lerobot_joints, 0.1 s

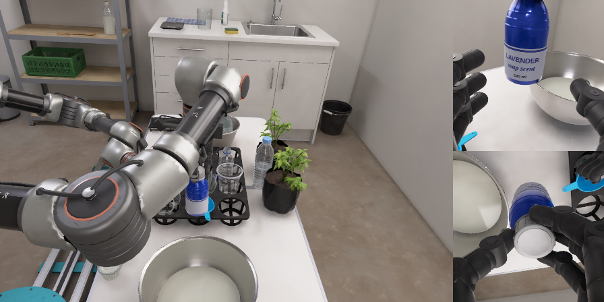R joints 97 50 -80 83 -87 107 161, 573 -324 290, 0 0 -100, 61 80 0, 29, tips 0 -19 143, 23 10 144, 0 28 147, -23 13 144. L joints 61 11 -76 92 -157 10 -52, 543 -246 203, 36 -93 0, -93 -36 0, 80, tips 0 50 146, 23 -48 147, 0 -48 147, -23 -48 147. Torso joints 570. Base. Camera 281 -874 741, 48 70 -53, 85 -53 6
{"right_j1.pos": 97.5, "right_j2.pos": 50.4, "right_j3.pos": -79.5, "right_j4.pos": 83.3, "right_j5.pos": -87.0, "right_j6.pos": 106.6, "right_j7.pos": 161.2, "right_grip.pos": 23, "right_thumb_x.pos": 0.0, "right_thumb_y.pos": -19.0, "right_thumb_z.pos": 143.3, "right_index_x.pos": 23.0, "right_index_y.pos": 9.7, "right_index_z.pos": 143.5, "right_middle_x.pos": 0.0, "right_middle_y.pos": 28.1, "right_middle_z.pos": 147.4, "right_ring_x.pos": -23.0, "right_ring_y.pos": 13.0, "right_ring_z.pos": 144.2, "left_j1.pos": 60.6, "left_j2.pos": 10.9, "left_j3.pos": -75.8, "left_j4.pos": 92.0, "left_j5.pos": -156.8, "left_j6.pos": 10.3, "left_j7.pos": -52.4, "left_grip.pos": 63, "left_thumb_x.pos": 0.0, "left_thumb_y.pos": 49.6, "left_thumb_z.pos": 145.6, "left_index_x.pos": 23.0, "left_index_y.pos": -47.6, "left_index_z.pos": 146.9, "left_middle_x.pos": 0.0, "left_middle_y.pos": -47.6, "left_middle_z.pos": 146.9, "left_ring_x.pos": -23.0, "left_ring_y.pos": -47.6, "left_ring_z.pos": 146.9, "t1.pos": 569.6, "forward.pos": 0.0, "left.pos": 0.0, "turn_left.pos": 0.0}

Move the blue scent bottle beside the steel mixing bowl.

{"right_j1.pos": 97.5, "right_j2.pos": 50.4, "right_j3.pos": -79.5, "right_j4.pos": 83.2, "right_j5.pos": -87.0, "right_j6.pos": 106.6, "right_j7.pos": 161.1, "right_grip.pos": 12, "right_thumb_x.pos": 0.0, "right_thumb_y.pos": 10.1, "right_thumb_z.pos": 128.3, "right_index_x.pos": 23.0, "right_index_y.pos": 2.3, "right_index_z.pos": 140.0, "right_middle_x.pos": 0.0, "right_middle_y.pos": -4.9, "right_middle_z.pos": 135.3, "right_ring_x.pos": -23.0, "right_ring_y.pos": 0.9, "right_ring_z.pos": 139.2, "left_j1.pos": 61.2, "left_j2.pos": 9.3, "left_j3.pos": -76.1, "left_j4.pos": 89.8, "left_j5.pos": -156.6, "left_j6.pos": 9.8, "left_j7.pos": -52.4, "left_grip.pos": 58, "left_thumb_x.pos": 0.0, "left_thumb_y.pos": 44.6, "left_thumb_z.pos": 145.6, "left_index_x.pos": 23.0, "left_index_y.pos": -43.6, "left_index_z.pos": 146.9, "left_middle_x.pos": 0.0, "left_middle_y.pos": -43.6, "left_middle_z.pos": 146.9, "left_ring_x.pos": -23.0, "left_ring_y.pos": -43.6, "left_ring_z.pos": 146.9, "t1.pos": 569.6, "forward.pos": -0.1, "left.pos": -0.1, "turn_left.pos": 0.0}
